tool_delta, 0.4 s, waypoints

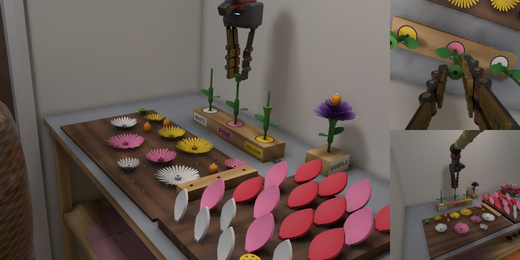R 124 296 1166, -1 100 -1, -79 0 61, 22. Camera 489, 1 37 93, 100 -3 0

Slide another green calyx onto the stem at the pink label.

R499500537500499498496
